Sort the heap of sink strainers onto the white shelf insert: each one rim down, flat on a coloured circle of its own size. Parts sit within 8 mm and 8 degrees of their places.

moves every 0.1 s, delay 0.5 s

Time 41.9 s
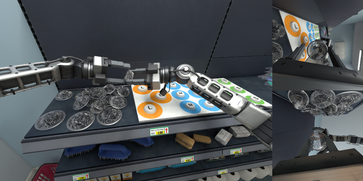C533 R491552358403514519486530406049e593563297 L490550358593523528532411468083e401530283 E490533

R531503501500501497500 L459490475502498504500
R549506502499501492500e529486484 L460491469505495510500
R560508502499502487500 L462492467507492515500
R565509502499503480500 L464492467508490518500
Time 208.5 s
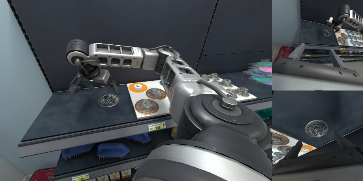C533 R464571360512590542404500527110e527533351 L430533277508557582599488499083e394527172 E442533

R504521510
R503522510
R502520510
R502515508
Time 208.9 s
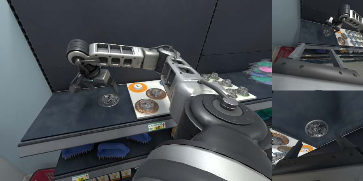C533 R464573360512590542404500527110e528534351 L430533277508557582599488499083e394527172 E442533

R502510505
R501505502
hold
hold
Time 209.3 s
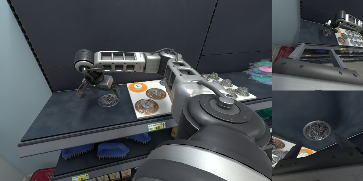C533 R466582365512590542404500527110e531537351 L430533277508557582599488499083e394527172 E442533

R499501501
R499502502
R500504502
R500504501
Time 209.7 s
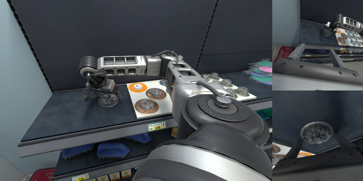C533 R466585367512590542404500527110e531538351 L430533277508557582599488499083e394527172 E442533

R500504500
R499504500
R500504500
hold
hold
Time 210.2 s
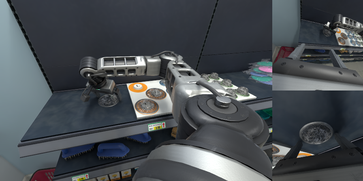C533 R466587367512590542404500527110e531538351 L430533277508557582599488499083e394527172 E442533

R500504500500500500489
hold
hold
hold
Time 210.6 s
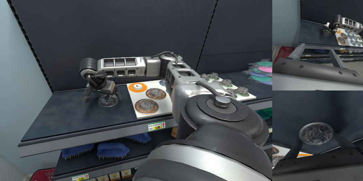C533 R466587367512590543404500527110e531538351 L430533277508557582599488499083e394527172 E442533

R500504500499500500492
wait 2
R500491500
R503477502
R513467510
R525467517500499500500
R534476525501499500500
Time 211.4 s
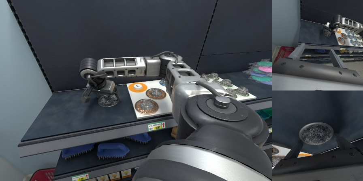C533 R466587367512590543404500527106e531538351 L429533277508557582599488499083e394527172 E442533

R539487528501498500500
R541495530501498500500
R542499530501498500500
R542503531
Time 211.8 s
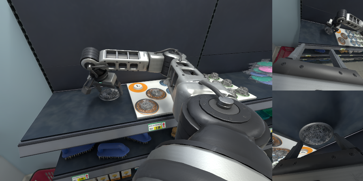C533 R472575371512590542403500526106e537535351 L430533277508557582599488499083e394527172 E442533

R540507529501499499500
R532513523
R522518516
R511513508
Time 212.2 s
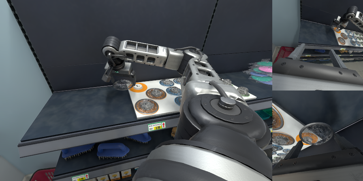C533 R489572383510589544403500523106e553534346 L430533277508557582599488499083e394527172 E442533

R503505502500499500500
R500500500
hold
R500501500
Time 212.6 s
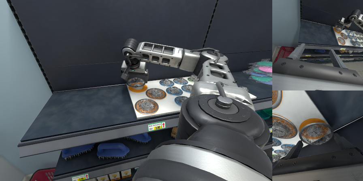C533 R503577393511589544403500523106e563534342 L429533277508557582599488499083e394527172 E442533

R499506499
R499511499
R500513499
R500511500
R500506500
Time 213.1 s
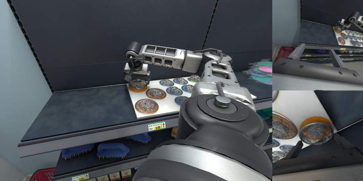C533 R504578394510589544402501522106e564534341 L430533277508557582599488499083e394527172 E442533

R500502500
hold
hold
R500500500500500500510
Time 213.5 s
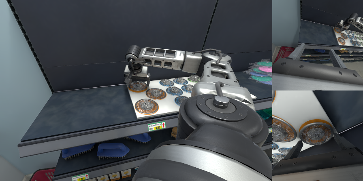C533 R504583394510589545402501522106e564535341 L430533277508557582599488499083e394527172 E442533

hold
R500498500
R500489500
R500479499
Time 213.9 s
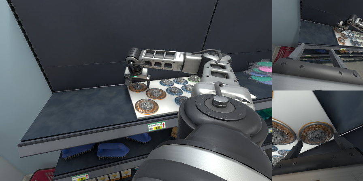C533 R504584394510589545402500522106e564535341 L430533277508557582599488499083e394527172 E442533

R501469494
R503462488
R505462481
R506466477
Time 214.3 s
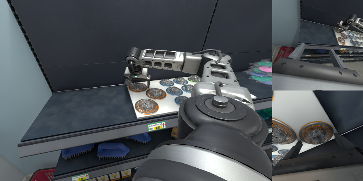C533 R504582394510589545402500522110e564535341 L430533277508557582599488499083e394527172 E442533

R505474478
R504482483
R502491490
R501497497
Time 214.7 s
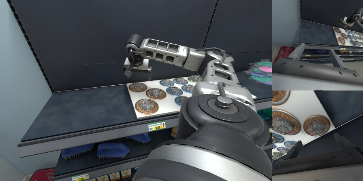C533 R505567389510589545402500522110e565534340 L430533277508557582599488499083e394527172 E442533

hold
hold
hold
hold
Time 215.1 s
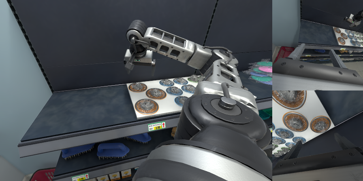C533 R506559381510589545402500522110e567533339 L430533277508557582599488499083e394527172 E442533

hold
hold
hold
hold
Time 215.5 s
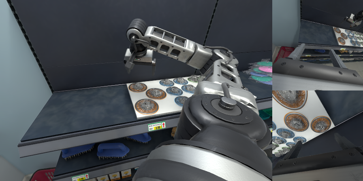C533 R506559381510589545402500522110e567533339 L430533277508557582599488499083e394527172 E442533

hold
hold
hold
hold
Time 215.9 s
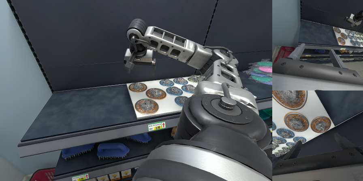C533 R506559381510589544402500522110e567533339 L430533277508557582599488499083e394527172 E442533

hold
hold
hold
hold
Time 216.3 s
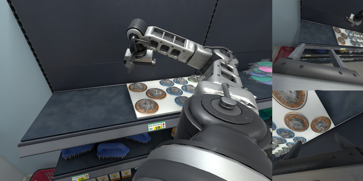C533 R506559381510589544402500522110e567533339 L430533277508557582599488499083e394527172 E442533

done
